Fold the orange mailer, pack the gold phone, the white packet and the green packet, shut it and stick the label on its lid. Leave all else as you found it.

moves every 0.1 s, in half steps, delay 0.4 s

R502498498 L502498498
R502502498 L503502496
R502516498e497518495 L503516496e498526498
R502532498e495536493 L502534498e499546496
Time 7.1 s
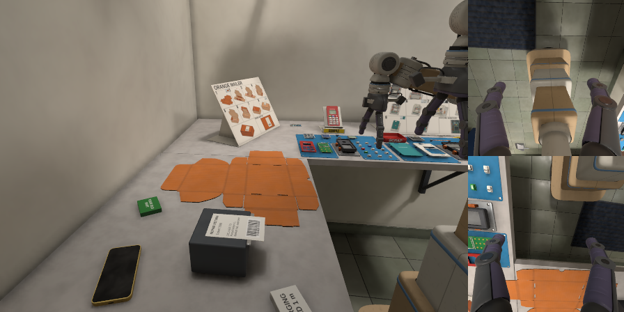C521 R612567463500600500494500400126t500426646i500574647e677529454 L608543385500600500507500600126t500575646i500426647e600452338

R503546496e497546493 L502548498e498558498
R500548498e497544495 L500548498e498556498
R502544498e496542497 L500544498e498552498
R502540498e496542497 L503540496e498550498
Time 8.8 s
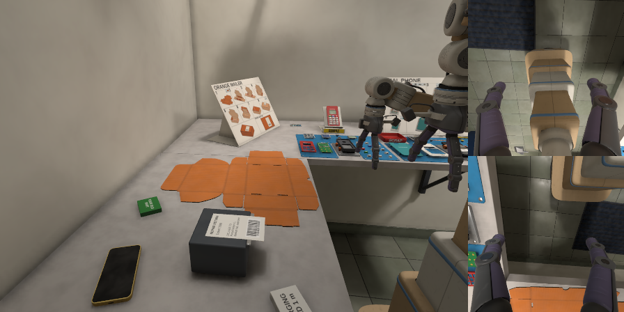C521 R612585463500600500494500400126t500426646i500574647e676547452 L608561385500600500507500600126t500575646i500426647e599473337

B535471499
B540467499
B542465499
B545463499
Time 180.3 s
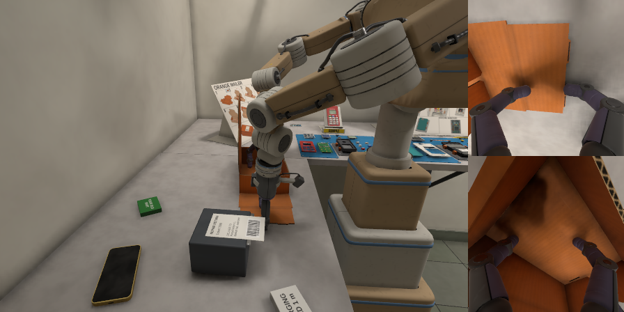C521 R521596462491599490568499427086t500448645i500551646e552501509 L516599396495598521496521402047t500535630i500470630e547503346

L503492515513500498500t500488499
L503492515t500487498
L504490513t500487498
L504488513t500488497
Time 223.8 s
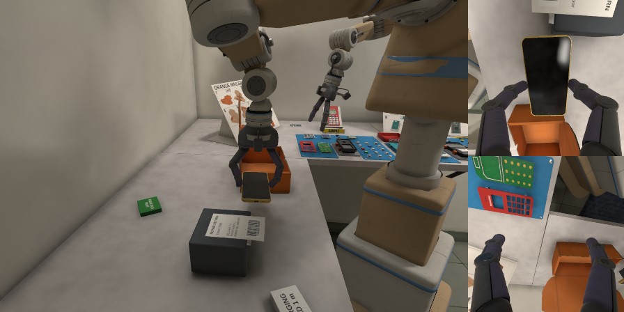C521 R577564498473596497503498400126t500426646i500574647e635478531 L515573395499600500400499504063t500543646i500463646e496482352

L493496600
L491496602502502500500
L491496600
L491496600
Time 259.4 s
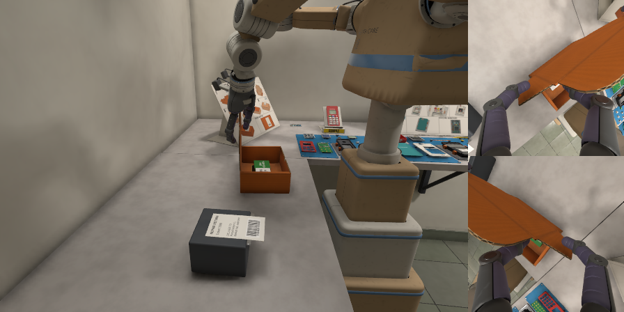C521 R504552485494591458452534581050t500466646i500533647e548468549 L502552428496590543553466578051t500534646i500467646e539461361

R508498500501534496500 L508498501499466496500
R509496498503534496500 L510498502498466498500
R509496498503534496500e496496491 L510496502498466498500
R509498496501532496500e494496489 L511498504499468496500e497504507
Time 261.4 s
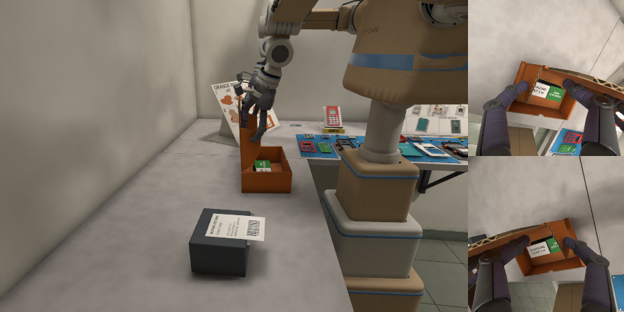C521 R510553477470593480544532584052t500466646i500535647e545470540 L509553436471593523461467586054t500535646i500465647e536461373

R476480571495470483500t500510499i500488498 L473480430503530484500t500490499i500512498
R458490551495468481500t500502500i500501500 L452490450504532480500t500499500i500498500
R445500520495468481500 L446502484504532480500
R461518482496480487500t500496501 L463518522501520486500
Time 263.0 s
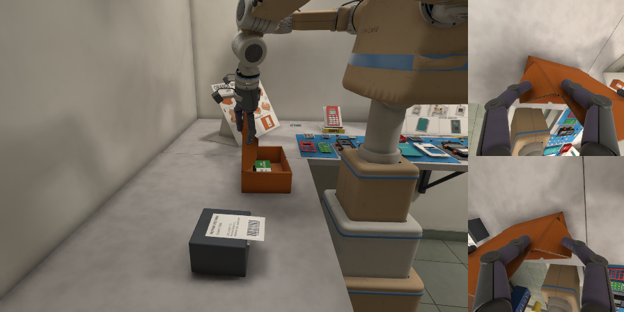C521 R507553486494595469541531586048t500467646i500532646e547472546 L505553428496595532464468588047t500533646i500469646e538465363

R509500494491530484500t500508498i500489498 L509500506509470483500
R507500493490528486500t500511497i500484496 L507498507509472485500t500496499i500506499
R505500493488526488500t500507499i500489498 L507500507510474488500t500492499i500512498
R503500493488526490500t500496502i500503502 L505500507510474488500t500490497i500517496
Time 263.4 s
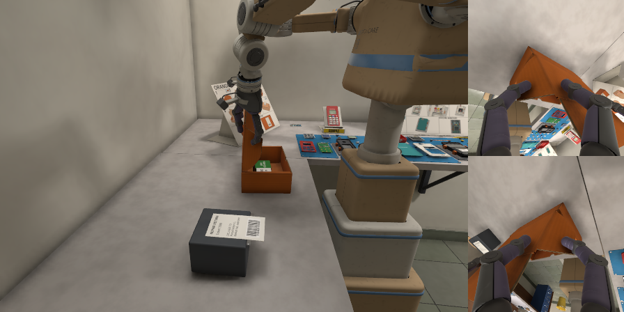C521 R509553484497593464562530572048t500468646i500532646e547475548 L507554429499593537442469576047t500532646i500468646e538467361

R503500493488526490500 L505500507510474490500t500494499i500512498
R506500491488524490500t500494502i500507503 L504498509512476490500t500504501i500499501
R506500491488526490500t500501500i500500501 L506498509512476490500t500503502i500498501
R504500489487526493500t500506498i500492498 L504498511514474490500t500499501i500503500
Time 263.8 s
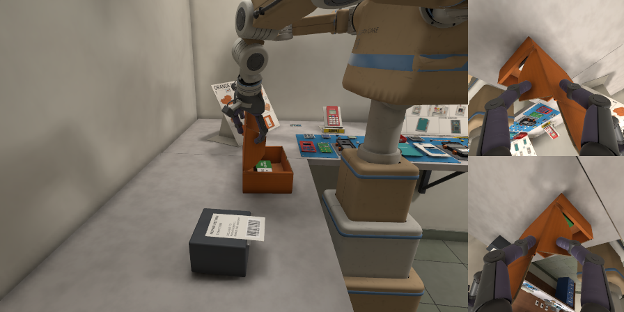C521 R510554483499590457579527555029t500477644i500523645e548479550 L508554430501590543425472560041t500528645i500470646e539471358

R501500486485526495500t500508498i500488497 L502500513514472492500t500497501i500499501
R501500486485526495500 L501500514513474494500t500498499i500504499
R499498486486526497500 L503502515513474496500t500497499i500507499
R498498487489522502500 L500500512512478502500t500496498i500509497
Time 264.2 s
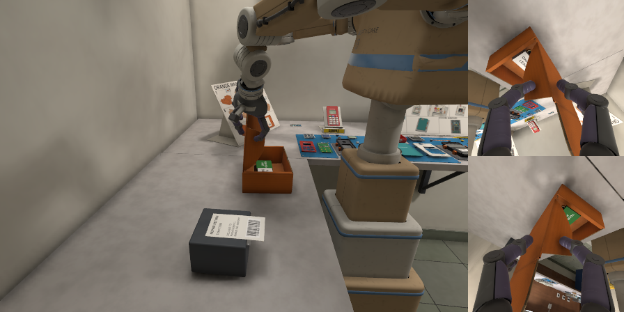C521 R510554481497587450590524537042t500471647i500530647e550483554 L509554432500586550413475543035t500526645i500474646e540475354

R500498490491516506500 L500498510509484506500t500494498i500510497
R500498492492514511500t500503500i500496500 L500498508508486510500t500492498i500510497
R497498493494514511500 L499496508508486510500i500510498
R499498494494514509500i500496500 L499498508508486510500t500493498i500510498
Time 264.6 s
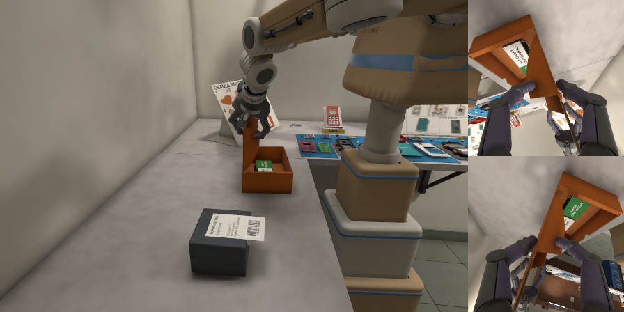C521 R510554478489581443596524517026t500478645i500521645e553488558 L508555435493581558405476522031t500524645i500476646e542480350

R497498493492514509500t500503500i500495499 L499498508508486510500t500492498i500511497
R497498493492514511500i500495499 L500498508508486510500t500494499i500508498
R501500492493514513500i500496499 L502498509506488511500t500494499i500507498
R516506493498508522500t500503499i500496499e521522516 L515504505504492521500
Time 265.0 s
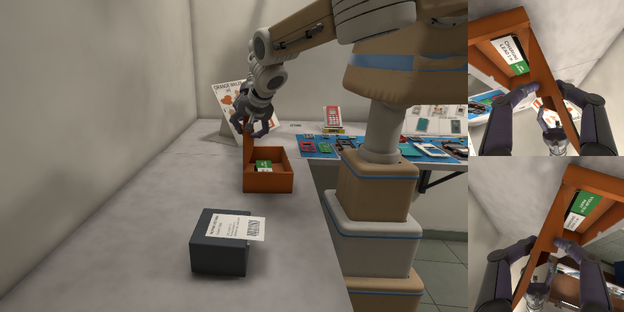C521 R509554476478577440595530504022t500480645i500519645e557492561 L507555437482577561405470510019t500519644i500483644e545484347

R529512497500504531500e532530524 L530510502502496531500t500493498i500507498
R535514500502502533500t500504499i500497500e538536524 L537514499500500533500t500493498i500506499
R531512500501500529500t500505499i500496499 L533514500501500529500t500492498
R526512501499498526500i500494499 L527516499501500527500
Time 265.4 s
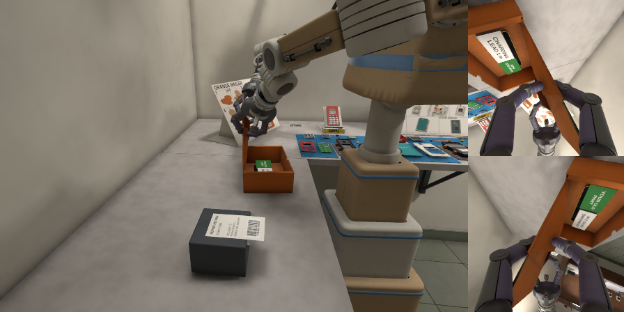C521 R508554474467572439593537493017t500483645i500516645e560496564 L506555438470572563407463499008t500514644i500489643e547487345

R524514501499498526500t500506498i500493498 L525518499501502527500t500491497
R524516501499498528500t500507498i500493498 L523518498503504527500t500490496
R522516500497496526500t500508497i500493498 L523518498503504525500i500506499
R516510503499498516500i500495498 L515514497503502517500
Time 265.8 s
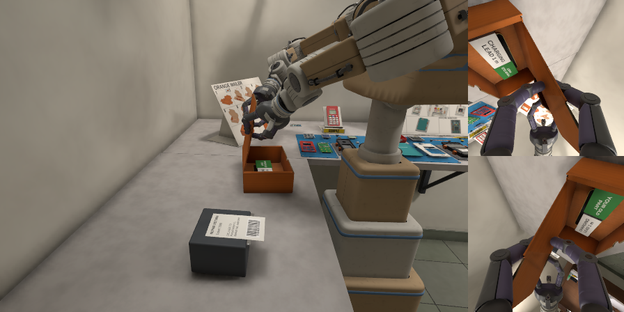C521 R513557474451564440582556492014t500484645i500514645e567503568 L512556439455563563417444496006t500514644i500491643e552495340

Rt500510497i500493498 L504508499500500508500e504512503
R502502500500500502500
Rt500509497i500493498
Rt500509497i500492498
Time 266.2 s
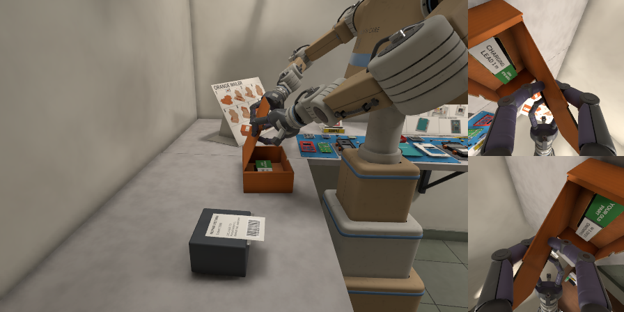C521 R517559474441553438571570492007t500486645i500510644e576511571 L517559439445552565429430496005t500513645i500491643e559504338

R504504501500498502500t500510496 L502504498500500502500
R512508500500496512500 L508510500502502511500
R518514501498494520500t500508497i500494498 L517518497502506521500t500493497i500506498
R522518504503490519500t500503499i500498499 L522520494498510520500t500498499i500502499
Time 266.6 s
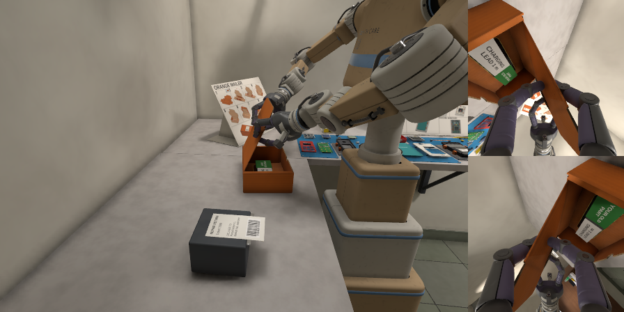C521 R518559474440550438569572492005t500487645i500509644e577512571 L517559439444550566431428496005t500513645i500491644e560506338

R523520506508486514500t500499500i500501500 L522522492493514515500t500501500i500499500
R521522508510484510500t500497500i500503500 L520522490490516512500t500503500i500496500
R521520508510484510500t500500499i500501500 L520520490490518512500t500500499i500499500
R521518510514480511500t500500499i500501500 L521518488488520512500t500500499i500498500
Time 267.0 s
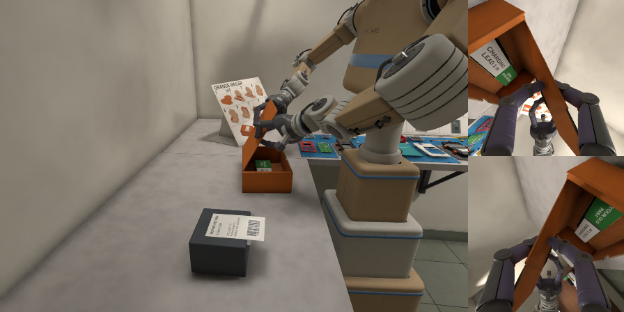C521 R520561474438545436564577493004t500488645i500509644e581515572 L519561439442545568436423496005t500513645i500491644e563509338

R518516512518478514500t500497499i500506500 L517516485483522513500t500504500i500492501
R514514513520476514500t500493500i500511501 L513514484481522515500t500506500i500489501
R514514513520476514500i500511501 L513514486479524516500t500507500i500487501
R512510514524476515500t500495499i500512501 L510512488477524516500t500505500i500489502
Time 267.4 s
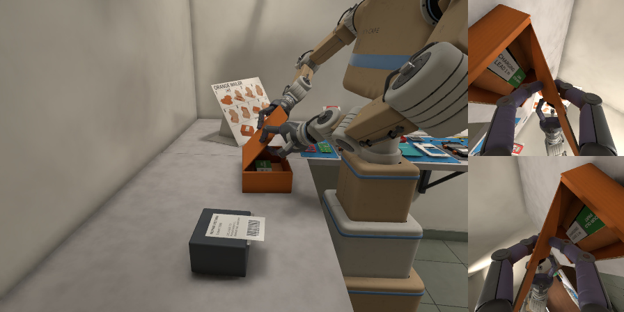C521 R524565475441544433557582504012t500482646i500512645e583515573 L523565437445544571444418507013t500518645i500488644e565510336

R508508514526476515500t500497499i500510501 L508508487477524516500t500503500i500491501
R508506512526476515500t500498499i500508501 L507506487477524516500i500497501
R508504510526476515500t500499500i500502501 L507504487477524516500t500494499i500508499
R507504507526478515500t500505499i500492498 L506504491476524518500t500488497i500516496
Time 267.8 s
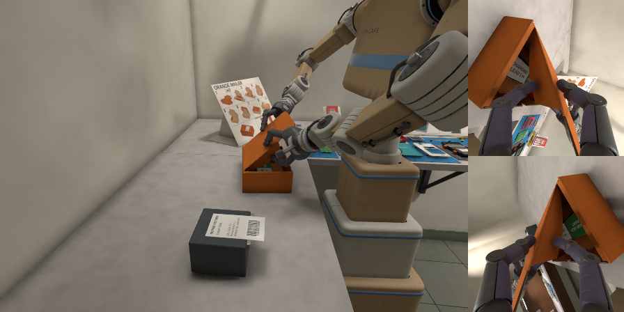C521 R527569478448548429546585525029t500475646i500521646e583512575 L526569434452548573456415527031t500526646i500478645e565507334

R505504507526478515500t500510498i500484496 L505504493476522518500t500486497i500519495e480478508
R505502505526478515500t500512497i500482495 L507504495476522518500t500492498i500508498
R503500505522480514500t500508498i500488497 L505502497479520516500t500494499
R498486512515486509500t500494502i500505502 L505502497486514510500t500496500i500498502
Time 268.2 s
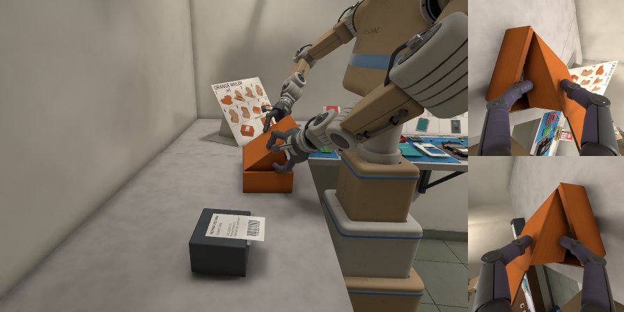C521 R529571481454556431529583547043t500470646i500530647e581508577 L527571431459556572473417549041t500530646i500472647e563502333

R490468521t500473505i500532506 Lt500498500i500497502
R491458517506494501500t500458503i500548504e488462512 Li500499501
R497458506509488504500t500466500i500542501e481462505 Lt500499500i500499500
R498460498509484504500t500479498 Li500499500
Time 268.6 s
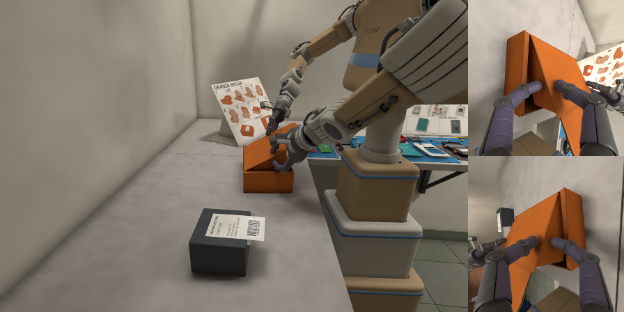C521 R529572482458563435512575565017t500480643i500514643e578505576 L528572430462562569493424565019t500521645i500485644e559499334

R499462494509484504500 Lt500500501i500498500
R496468489511484504500 Li500498501
R491472484511484504500t500498499 Li500498501
R486480477509484504500t500499499 Li500498501
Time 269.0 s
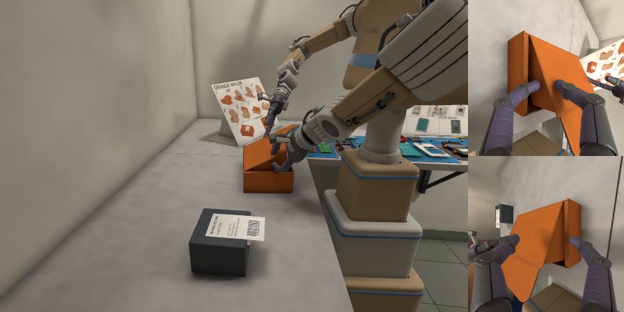C521 R528565485461566436505571570093t500444648i500554649e576498579 L528573430463564568495426567021t500521645i500483645e559498334

R481484472509484504500 Lt500500499
R479488470511484504500
R480492468511484504500
R480498466509484504500
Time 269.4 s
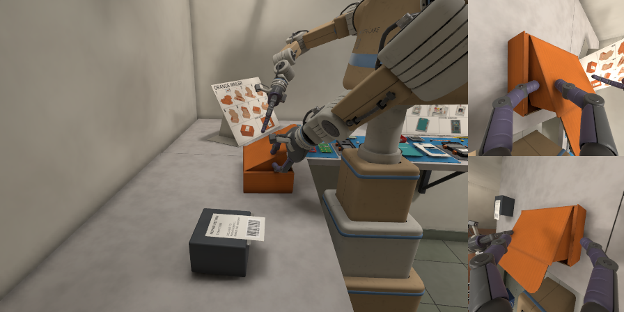C521 R526559483466570437494566575111t500436646i500564647e571492577 L528573430463564568495426567024t500522646i500481646e559498334

R480500466509482504500
R480504468509484506500
R480508468507484505500 Li500499500
R481512470507484503500
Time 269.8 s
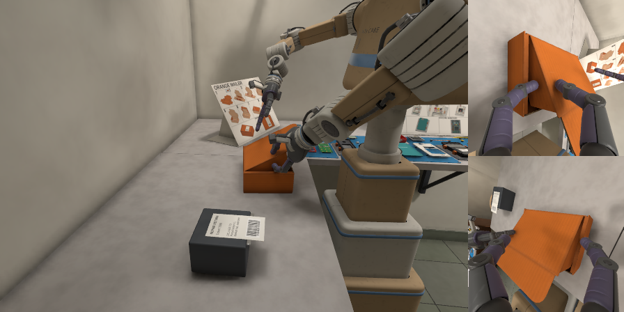C521 R522557477472573438483560579112t500435646i500564647e562489570 L528573430463564568495426567026t500523646i500480646e559498334

R481516470507482503500
R481520472507482503500 Lt500502500i500496500
R482522474507484505500 Lt500503501
R484526475507482505500
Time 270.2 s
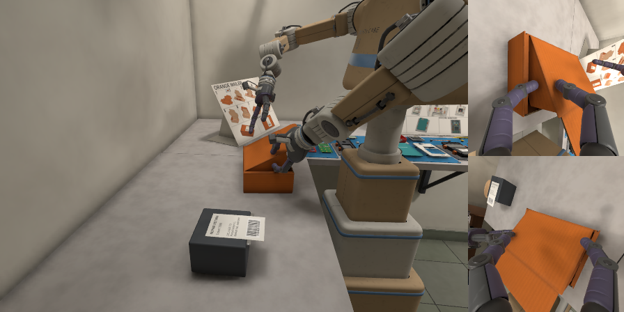C521 R517558470477576440471554579112t500435646i500564647e555488560 L528573430463564568495426567026t500523645i500480646e559498334

R484526475507482503500 Lt500502501
R484526475507484503500
R484526475507484505500
R486524477505484505500
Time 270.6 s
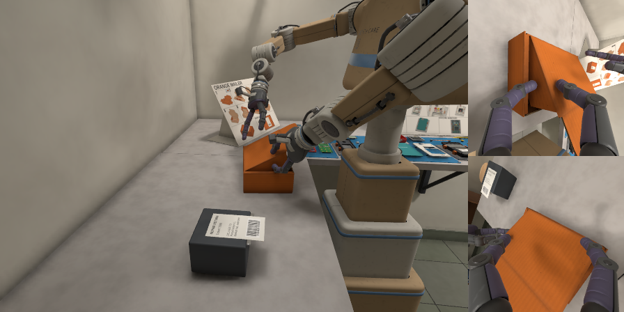C521 R513563463483579441460549578112t500435646i500564647e550489550 L528573429463564568495426567031t500524646i500477646e559498334

R487520481506486503500 Lt500499500
R490514486504490503500
R494510491504494503500
R499504496
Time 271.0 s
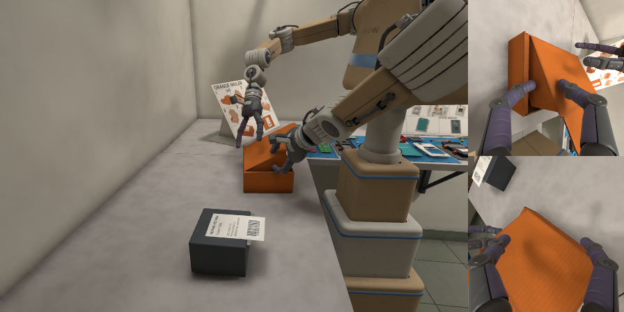C521 R509570458488582444448543574112t500435646i500564647e547490539 L528573429463563568495426567034t500526647i500476646e559498334

Lt500498499
hold
hold
R516504503495502495500
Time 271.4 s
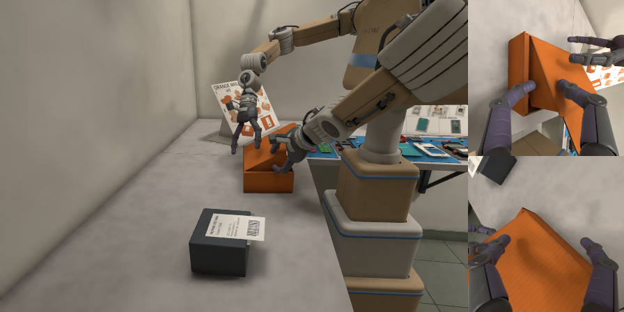C521 R506574454492583445442540571112t500435646i500564647e545491531 L528573429463563568495426567034t500526647i500476646e559498334

R530512504491504492500
R530516502493506493500
R524514502497506495500 L502494500t500505500i500493500
R514508501 L500480492t500514500i500486500
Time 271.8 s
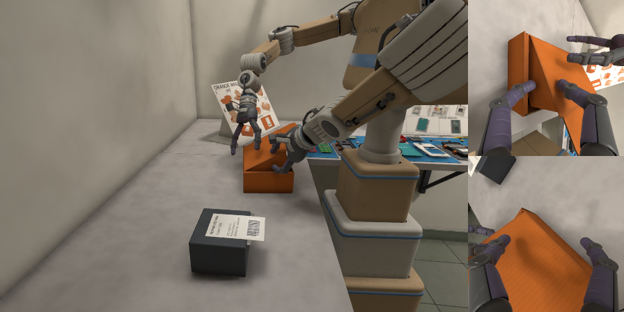C521 R506574454492583445442540571112t500435646i500564647e545491530 L528573430463563568495426567033t500526646i500476646e559498334

L498462489498500500500t500516499
L514436513490498490500
L533414541479498480500t500503500
Rt500501501 L545408555474498477500t500498501i500499500e408394588
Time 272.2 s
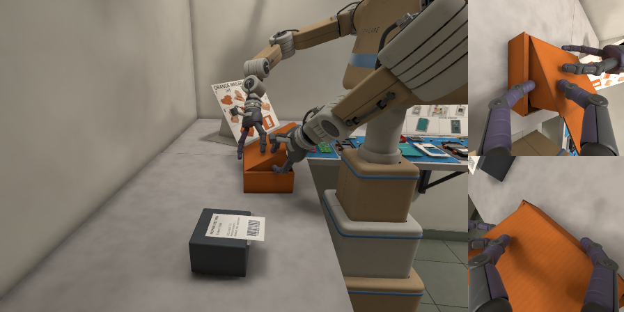C521 R512578454494582443447546571112t500435646i500564647e547494534 L528572429463564568495426567039t500528646i500473646e559498334

R504498503500500500500 L548408558474496477500e403364624
L553416563472496476500
L558434568470496476500
L556474568464494473500i500503500
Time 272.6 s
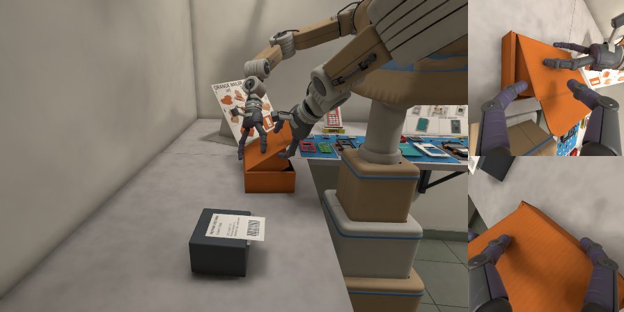C521 R512578454494581442447546571112t500435645i500564647e547495534 L532558433469572562488433573062t500541645i500462646e554488335

L552510561463492471500
L533542539468492476500i500503500
L517562516477496481500
L522570502490498490500i500503500
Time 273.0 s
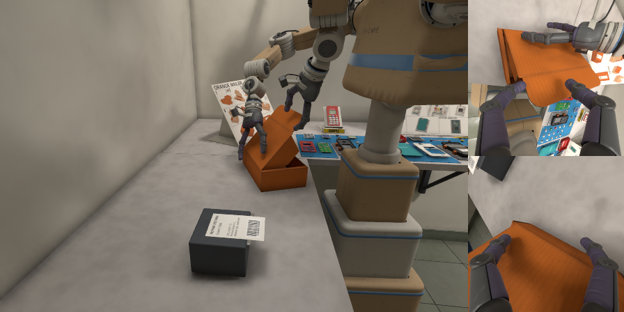C521 R512578454494581442447546571111t500436646i500564647e547495534 L543544446481587545476451584062t500539646i500460647e538460365

L535572496i500503500
L543580498
L541588500e499570526
L529588499i500497501e505572519
